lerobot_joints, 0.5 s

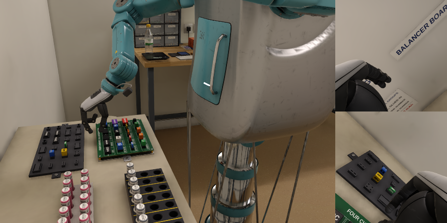R joints 78 44 -123 114 16 -61 106, 419 -194 67, 0 0 -100, 100 -1 0, 8, tips 15 30 124, 15 63 125, 6 44 75. L joints 99 -4 -56 73 48 -109 59, 516 -36 506, 0 0 -100, -100 0 0, 96, tips 15 12 123, 21 -106 124, 4 -106 125. Torso joints 445. Base. Camera 397 654 476, -23 -89 -39, -97 25 0
{"right_j1.pos": 78.4, "right_j2.pos": 43.5, "right_j3.pos": -122.7, "right_j4.pos": 113.9, "right_j5.pos": 15.7, "right_j6.pos": -60.5, "right_j7.pos": 106.3, "right_grip.pos": 8, "right_thumb_x.pos": 14.9, "right_thumb_y.pos": 30.3, "right_thumb_z.pos": 124.5, "right_index_x.pos": 15.2, "right_index_y.pos": 62.5, "right_index_z.pos": 125.5, "right_middle_x.pos": 5.8, "right_middle_y.pos": 43.6, "right_middle_z.pos": 74.5, "left_j1.pos": 99.2, "left_j2.pos": -3.5, "left_j3.pos": -56.0, "left_j4.pos": 72.5, "left_j5.pos": 47.7, "left_j6.pos": -109.4, "left_j7.pos": 59.0, "left_grip.pos": 100, "left_thumb_x.pos": 15.2, "left_thumb_y.pos": 12.0, "left_thumb_z.pos": 123.1, "left_index_x.pos": 21.2, "left_index_y.pos": -105.7, "left_index_z.pos": 124.2, "left_middle_x.pos": 4.1, "left_middle_y.pos": -106.2, "left_middle_z.pos": 125.3, "t1.pos": 445.2, "forward.pos": 0.0, "left.pos": 0.0, "turn_left.pos": 0.0}

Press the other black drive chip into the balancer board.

{"right_j1.pos": 82.9, "right_j2.pos": 42.7, "right_j3.pos": -123.9, "right_j4.pos": 93.2, "right_j5.pos": 26.2, "right_j6.pos": -40.5, "right_j7.pos": 95.1, "right_grip.pos": 11, "right_thumb_x.pos": 15.1, "right_thumb_y.pos": 29.5, "right_thumb_z.pos": 124.5, "right_index_x.pos": 14.7, "right_index_y.pos": 64.7, "right_index_z.pos": 125.4, "right_middle_x.pos": 5.7, "right_middle_y.pos": 43.5, "right_middle_z.pos": 74.6, "left_j1.pos": 99.2, "left_j2.pos": -3.5, "left_j3.pos": -56.0, "left_j4.pos": 72.5, "left_j5.pos": 47.7, "left_j6.pos": -109.4, "left_j7.pos": 59.0, "left_grip.pos": 100, "left_thumb_x.pos": 15.2, "left_thumb_y.pos": 12.0, "left_thumb_z.pos": 123.1, "left_index_x.pos": 21.2, "left_index_y.pos": -105.7, "left_index_z.pos": 124.2, "left_middle_x.pos": 4.1, "left_middle_y.pos": -106.2, "left_middle_z.pos": 125.3, "t1.pos": 444.8, "forward.pos": 0.0, "left.pos": 0.0, "turn_left.pos": 0.0}
